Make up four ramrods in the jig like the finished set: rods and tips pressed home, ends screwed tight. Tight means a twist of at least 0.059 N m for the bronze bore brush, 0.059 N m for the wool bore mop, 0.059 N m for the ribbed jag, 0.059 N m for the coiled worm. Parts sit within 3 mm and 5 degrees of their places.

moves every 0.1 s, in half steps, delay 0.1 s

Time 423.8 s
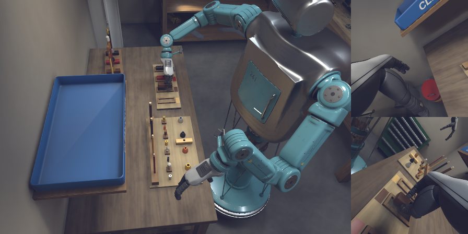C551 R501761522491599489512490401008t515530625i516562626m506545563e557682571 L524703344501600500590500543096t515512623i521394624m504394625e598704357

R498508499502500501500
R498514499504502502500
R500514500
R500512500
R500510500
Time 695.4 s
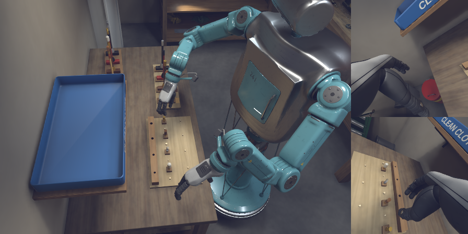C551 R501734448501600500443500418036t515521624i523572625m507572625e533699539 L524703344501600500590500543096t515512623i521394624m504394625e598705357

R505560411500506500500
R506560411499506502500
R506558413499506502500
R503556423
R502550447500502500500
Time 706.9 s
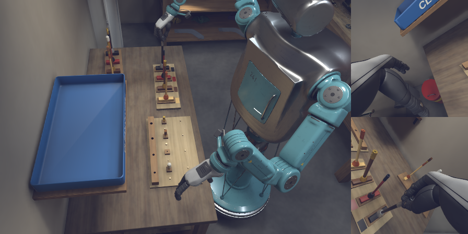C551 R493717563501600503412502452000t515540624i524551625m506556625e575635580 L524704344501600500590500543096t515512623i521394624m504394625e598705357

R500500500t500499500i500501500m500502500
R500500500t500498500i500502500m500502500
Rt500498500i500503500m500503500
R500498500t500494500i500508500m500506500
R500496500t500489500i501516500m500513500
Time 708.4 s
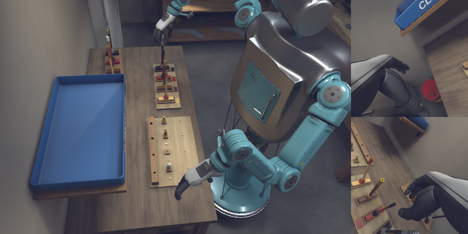C551 R495707541501600503414502449036t515522625i524572625m506572625e573624576 L524704344501600500590500543096t515512623i521394624m504394625e598705357

R509516393498496499500e447506489
R509516393497496501500
R507514396497496501500
R507514396499496502500
R506514395499494502500
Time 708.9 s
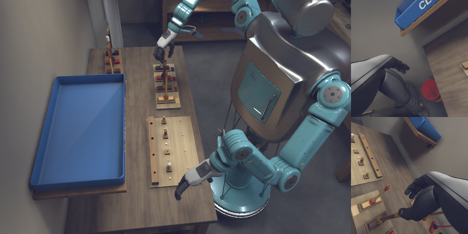C551 R497712513501600502417502444036t515522625i524572625m506572625e559630574 L524703344501600500590500543096t515512623i521394624m504394625e598705357

R506514395
R506520398498496499500
R506534403498494499500
R503550410500494500500
R500570424500494500500
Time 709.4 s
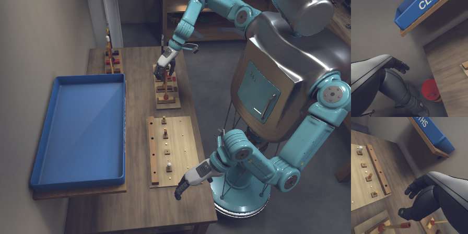C551 R499717485501600501420501441036t515522625i524572625m506572625e542663569 L524703344501600500590500543096t515512623i521394624m504394625e598705357

R499586439499494502500
R499596453499494502500
R497598458499494502500
R495598462500494500500
R496594467498494499500
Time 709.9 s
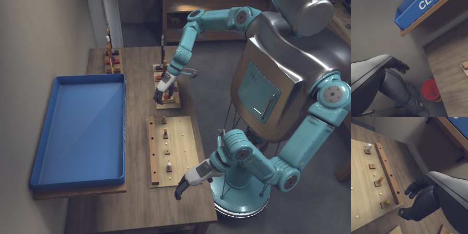C551 R498742468500600501423501436036t515522625i524572625m506572625e538691552 L524703344501600500590500543096t515512623i521394624m504394625e598705357

R498574477
R499554488
R500528496
hold
hold
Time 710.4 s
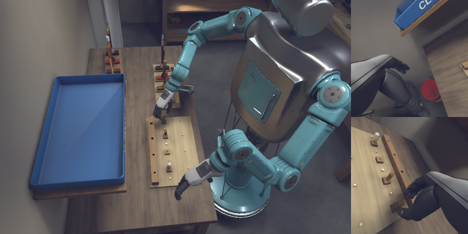C551 R497757464501600500425501434036t515522625i524572625m506572625e539698548 L524703344501600500590500543096t515512623i521394624m504394625e598705357

hold
R499516502t501505500i500495500m500495500
R498532499
R499534497t500505500i500495500m500495500
R500526500t500505500i500495500m500494500
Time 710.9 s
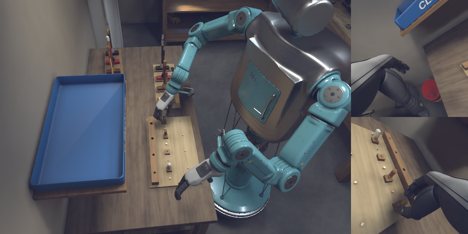C551 R497762463501600500424501435027t515526625i524568625m506568626e540699547 L524704344501600500590500543096t515512623i521394624m504394625e598705357

R500514500t500505500i500495500m500495500
R500506500t500505500i500495500m500494500
Rt500505500i500495500m500494500
Rt500505500i500495500m500494500
Rt500505500i500495500m500494500
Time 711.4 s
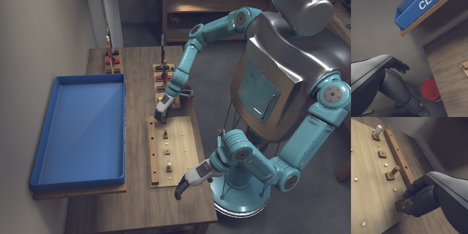C551 R497764464501600500424501435012t515533625i524561626m506559626e541700546 L524704344501600500590500543096t515512623i521394624m504394625e598705357

Rt500505500i500494500m500494500
Rt500506500i500494500m500494500
Rt500500499i500494499m500499499
Rt500505498i499498499m500497498
Rt501511496i499498498m500495497
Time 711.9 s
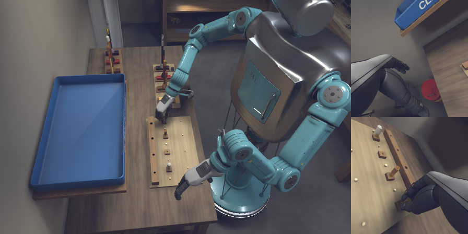C551 R497764464501600500424500435004t515535625i524553626m506555626e541700546 L524704344501600500590500543096t515512623i521394624m504394625e598705357

Rt501513496
Ri499497499
R500496500t500510497i499496499m499494497
R500490500
R500482500i499495498
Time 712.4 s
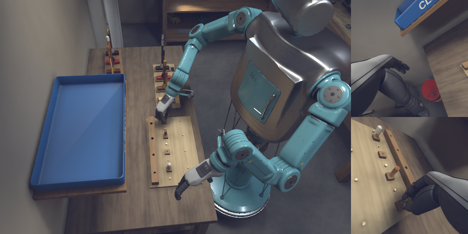C551 R497764464501600500424500434002t516537624i524555625m506555626e541700546 L524704344501600500590500543096t515512623i521394624m504394625e598705357

R500478500
R500476500
R500480500
R499488502
hold
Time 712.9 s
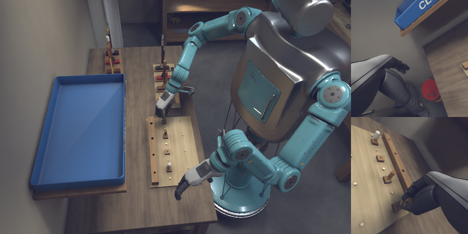C551 R497759464501600500424501435002t516537624i524554625m506554626e540699548 L524704344501600500590500543096t515512623i521394624m504394625e598705357

hold
hold
R499474502500496500500
R501444507500492500500
R501424516500482500500
R504414524500470500500
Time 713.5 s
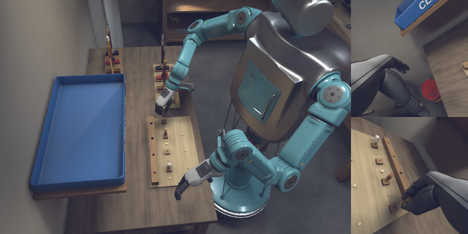C551 R497750465501600500427500431002t516537624i524554625m506554626e538692551 L524704344501600500590500543096t515512623i521394624m504394625e598705357

R504410529500464500500
R503412530500462500500t501512496m500494497
R504412529500462500500t501513496i498495498m500493497
R504412529501462498500i498494498
R503412530501462498500
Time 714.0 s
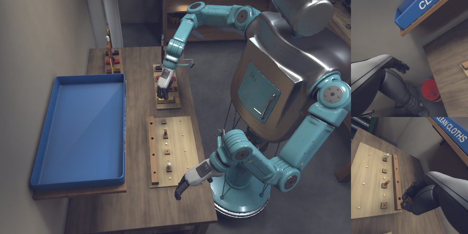C551 R498729472500600500451500413002t516537624i524554625m506554626e536677560 L524704344501600500590500543096t515512623i521394624m504394625e598705357

R501416534500462500500
R500426540500462500500m499492496
R501438547501464498500
R497454559501464498500
R496470570499462497500
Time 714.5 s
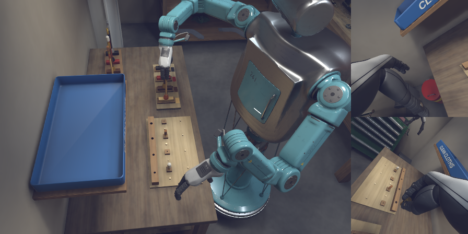C551 R499708482499600501484500401002t516538624i524555625m506554626e538664566 L524704344501600500590500543096t515512623i521394624m504394625e598705357

R495486580499462497500
R494496587500462500500
R493502586500464500500
R493502586500464500500
R494502589502464501500
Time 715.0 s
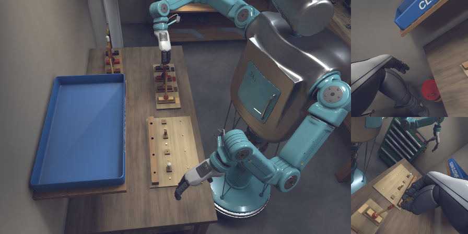C551 R497704503500600500518500402002t516538624i524555625m506554626e544655571 L524703344501600500590500543096t515512623i521394624m504394625e598705357

R494502589502464501500
R494502589502464501500
R492502588503464499500
R492504588503464499500
R494504584500464500500
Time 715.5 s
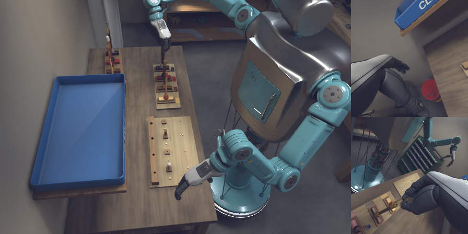C551 R495704529500600500551500414002t516538624i524554625m506554626e545654571 L524704344501600500590500543096t515512623i521394624m504394625e598705357

R495502567502472501500
R496502547503480499500
R497502523503488499500
Rt499509497i499496498m500495497
R500500500502500501500
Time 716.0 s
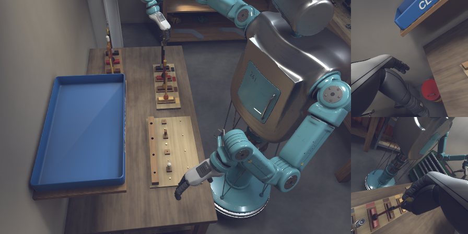C551 R495705542500600499567499426002t516538624i524554625m506554626e543656570 L524704344501600500590500543096t515512623i521394624m504394625e598705357

Rm500495498
R500502500
R498514504496500496500
R498526504490500493500
R498530504491500496500
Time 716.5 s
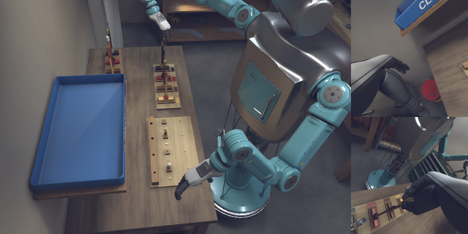C551 R494706543501600499567498426002t515537624i524555625m507555626e543657570 L524703344501600500590500543096t515512623i521394624m504394625e598705357

R501528503496500498500
R500520500
R500512500
R500508500
R500506500
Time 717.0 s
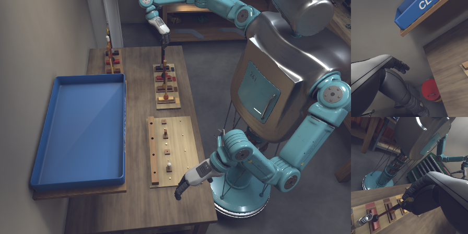C551 R494712543504600495567494426002t515537624i524555625m507555626e542660569 L524704344501600500590500543096t515512623i521394624m504394625e598705357

R500506500
R500506500t500509497i499496499m499493497
R500506500
R500504500
hold
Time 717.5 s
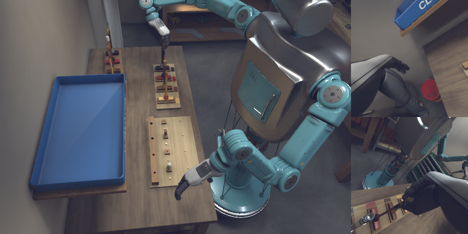C551 R494714543504600495567494426002t515537624i524555625m506554626e542660569 L524704344501600500590500543096t515512623i521394624m504394625e598705357

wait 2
R500502500
hold
R500504500
R500504500500504500500
R500504500500524500500
R502504501500550500500t501511496i499495498
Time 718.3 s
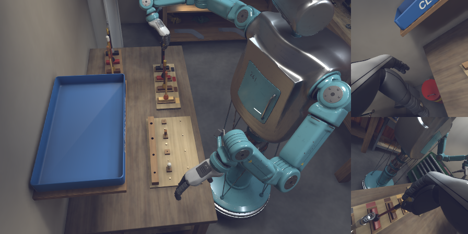C551 R494714543503600495566494425002t515537624i524555625m506554626e542660569 L524704344501600500590500543096t515512623i521394624m504394625e598705357

R502504501500576500500t501513496m500493496
R502504501498592499500i499495498m500492496e555406525
R502502501498600499500
R501502503500604500500e572428518
R503504504500604500500e582452519
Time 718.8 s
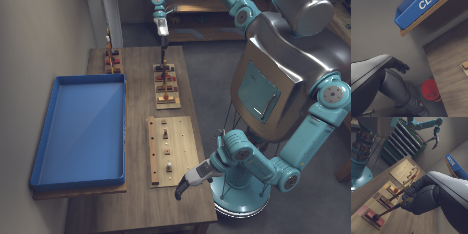C551 R495714542499600494504494400002t515538624i524554625m507554626e554640575 L524704344501600500590499543096t515512623i521394624m504394625e598705357

R504504502500600500500e579472517
R503504499498584499500e560480510
R501504498497566501500
R500502500499538502500
R500502500
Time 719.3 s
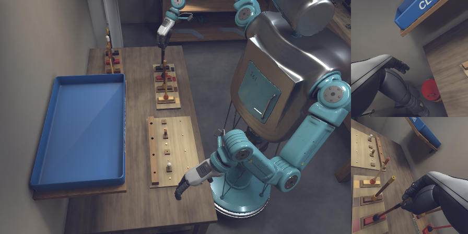C551 R495715543495600496430493429002t515538624i524554625m507554626e571630578 L524704344501600500590500543096t515512623i521394624m504394625e598705357

hold
hold
Re503510504
Re508516506
Re510520507
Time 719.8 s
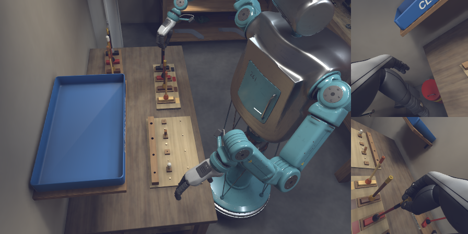C551 R495714543494600496426493433002t515538624i524554625m507554626e571629577 L524704344501600500590500543096t515512623i521394624m504394625e598705357

Re509526509
Re511528510
Re512528508
Rt500509497i499497499m499494497e510528507
Rt500503499i500499500m500498499
